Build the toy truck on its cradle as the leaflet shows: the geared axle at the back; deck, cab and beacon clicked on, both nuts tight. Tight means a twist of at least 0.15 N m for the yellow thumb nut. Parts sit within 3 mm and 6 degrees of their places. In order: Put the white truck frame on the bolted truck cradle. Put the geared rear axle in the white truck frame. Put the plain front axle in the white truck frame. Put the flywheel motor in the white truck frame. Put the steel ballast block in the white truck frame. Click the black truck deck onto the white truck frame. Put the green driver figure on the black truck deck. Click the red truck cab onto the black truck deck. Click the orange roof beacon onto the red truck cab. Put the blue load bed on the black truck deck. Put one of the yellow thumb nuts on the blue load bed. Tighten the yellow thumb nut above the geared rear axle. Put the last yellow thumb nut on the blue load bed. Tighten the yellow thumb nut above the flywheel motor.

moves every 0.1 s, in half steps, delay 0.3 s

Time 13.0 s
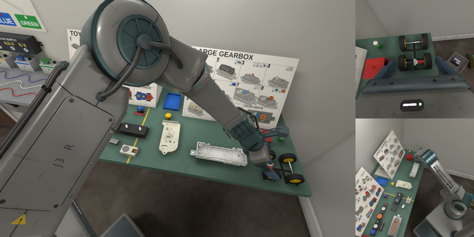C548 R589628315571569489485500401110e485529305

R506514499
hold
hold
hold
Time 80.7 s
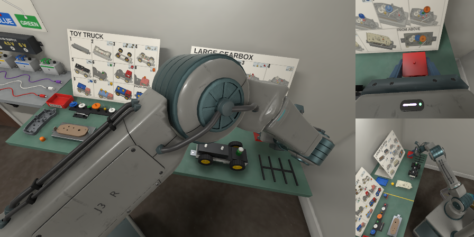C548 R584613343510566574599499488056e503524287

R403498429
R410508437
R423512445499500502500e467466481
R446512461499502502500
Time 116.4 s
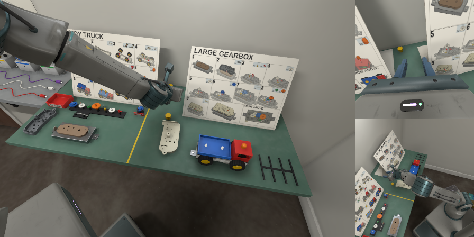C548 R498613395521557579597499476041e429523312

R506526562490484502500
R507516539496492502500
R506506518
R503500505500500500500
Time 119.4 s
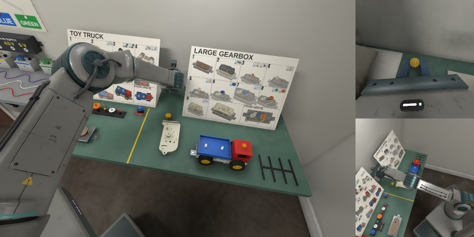C548 R495634428490566574599500513025e452550325

R517490488500524500500
R523490485500530500500
R523488485500532500500
R520486482500530500500
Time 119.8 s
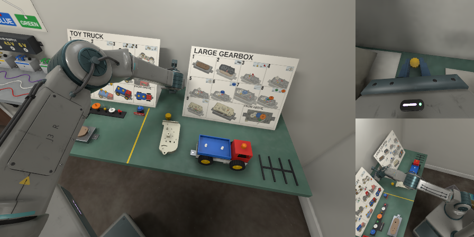C548 R497632426497566575600501503025e450548325

R512484479498520499500
R502482478
R497476475
R493472471500498500500
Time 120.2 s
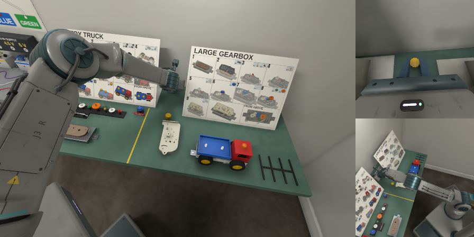C548 R501630423512566574599501483025e445543324

R491468464
R491464457500498500500
R490454446
R493448435
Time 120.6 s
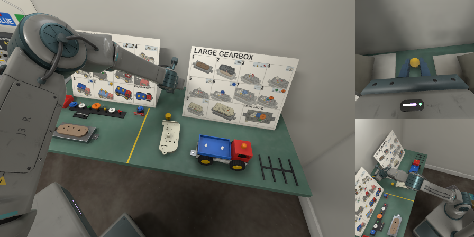C548 R500624416513566574599500483025e442535321

R504454419499508502500e475440461
R518466409499516502500
R525474399500522500500
R530478396500524500500
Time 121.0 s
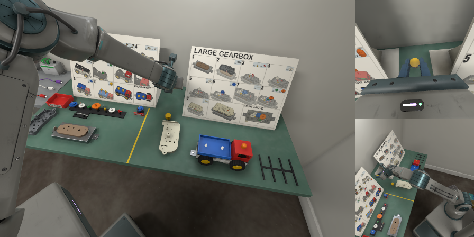C548 R499614402514566574598500481025e437522313

R533482393500524500500
R535488394497526500500
R536494393497526500500
R534500391500526500500
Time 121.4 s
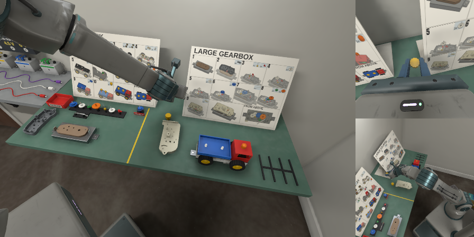C548 R504609383524566571595501468025e433514307

R534502391500526500500
R533504393498526499500
R529508392498524499500
R523512392500524500500e490504502
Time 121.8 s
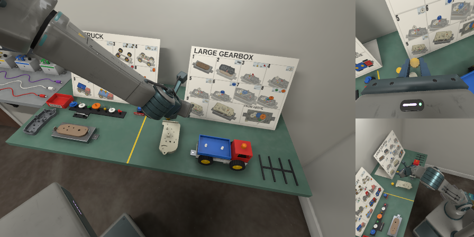C548 R512608357538566564585501448025e430507300

R522514397500522500500e495508506
R519514407500520500500e502508507
R514510429500514500500e505506507
R509506454499510502500
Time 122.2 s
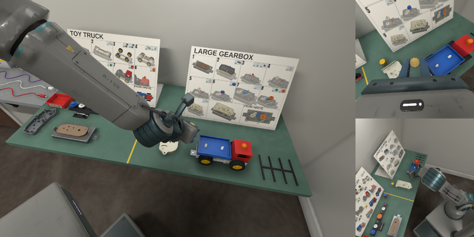C548 R517610337548566557576500435025e428507299

R505504478
hold
hold
R500500500
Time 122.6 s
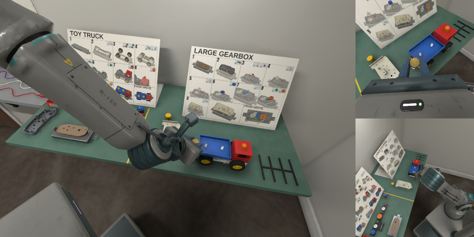C548 R520612323553567552570501428025e430508300

R503500500
R515500507
R530500514
R543500520500500497500
R548500521
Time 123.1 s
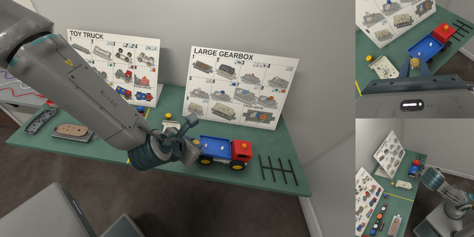C548 R521612323553567552570501428025e431508301

R536506516500500500500
R521510509
R507510503
R502512501
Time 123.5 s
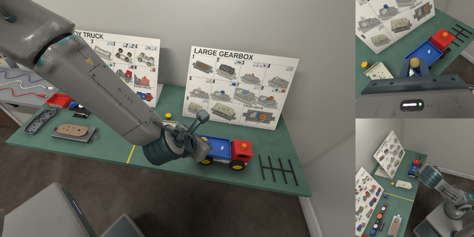C548 R530612328554566552570500428025e437511304

R500512500
R500512500
R500512500
R502512501
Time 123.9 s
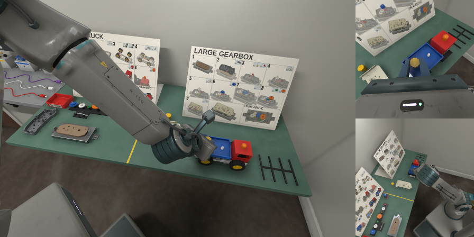C548 R531615328553567552570500428025e438514307

R500506500
hold
hold
R500502500
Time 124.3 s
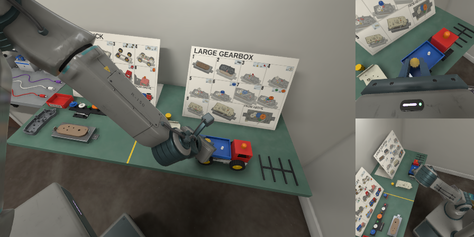C548 R531616328554566552570500428025e438515308

R500500500500500500513
hold
hold
hold
hold
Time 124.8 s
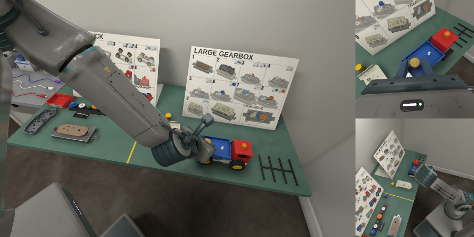C548 R531617328554566552570500428038e438515308

hold
R500484500
R501468498499502502500
R501464496497512507500
R503470497494524513500
R503482497491536521500
R502492494490542525500
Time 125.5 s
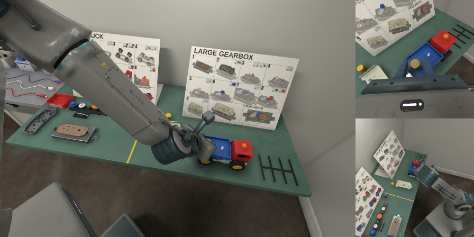C548 R531613328554567552569500428038e438512305

R502498494491538521500
R504500495492532516500
R501500498492530516500
R503500497494536521500e584482444
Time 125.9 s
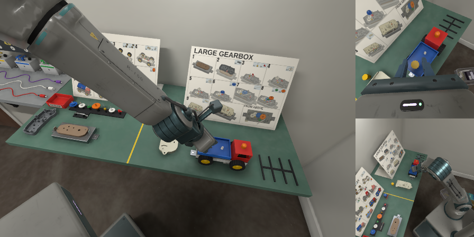C548 R532609327554578532547504412038e446497288

R501502496495542525500
R494506498496546530500
R494508498498550532500
R494508501502552533500
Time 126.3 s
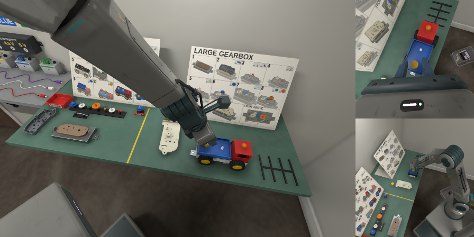C548 R533609326550585517525504403038e459493278

R495508503505552532500
R496508502506552531500
R497508503509550530500
R496506505509546528500
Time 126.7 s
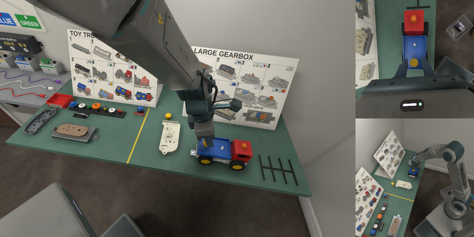C548 R532610326532595501488505401038e470495276

R497504503508538522500
R497504503505528517500
R499502502504520511500
R500502503502512507500
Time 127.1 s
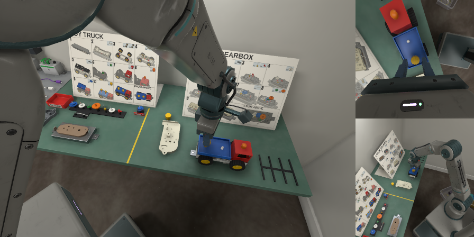C548 R531611327510599498451503413038e478498277

hold
hold
hold
R498510496
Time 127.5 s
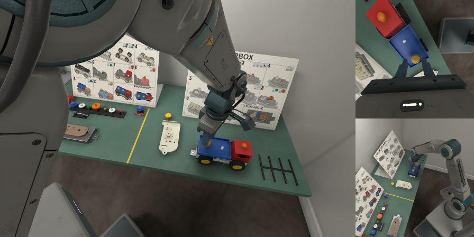C548 R531612328500600500437500422038e482500277

R497520497
R498522499
R500518500
R500512500
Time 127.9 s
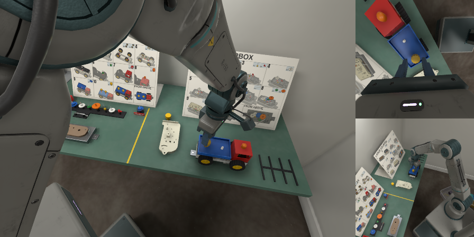C548 R530613327500600500438500422038e482501277

R500504500
hold
hold
R500500500500500500493
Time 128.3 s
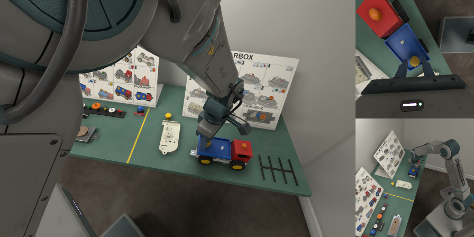C548 R530617327500600500438500422038e483502278

hold
R500500500500500500493
hold
R500500500500500500493
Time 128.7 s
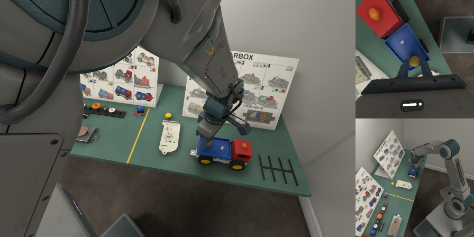C548 R530617327500600500438500422031e483502278

hold
R500500500500524500500
R500500500500568500500
R500500500500598500500
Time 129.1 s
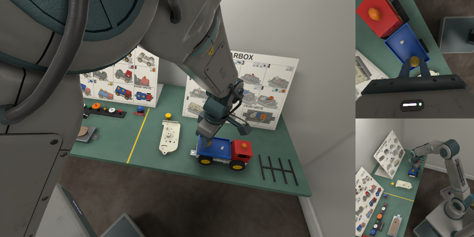C548 R530617327500600500438500422024e483502278

R500500500500608500500
R500500500500608500500
R500500500500610500500e472504529
R500500500500610500500
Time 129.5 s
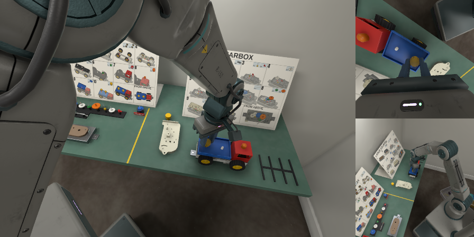C548 R530617327500600500403500474024e479502282

R500500500500608500500
R500500500500608500500
R500500500500610500500
R500500500500610500500
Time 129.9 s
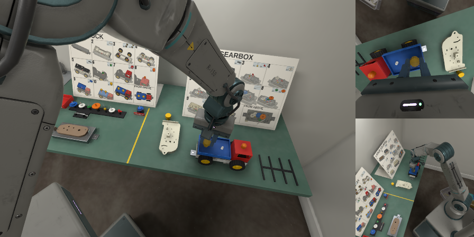C548 R530617327500600500410500544024e475503286

R500500500500608500500
R500500500500608500500e469514532
R500500500500608500500
R500500500500610500500
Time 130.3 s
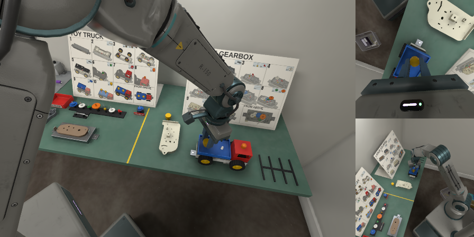C548 R530617327500600500480500598024e469505293

R500500500500610500500
R500500500500608500500
R499500502500608500500
R500500503500610500500e470526530
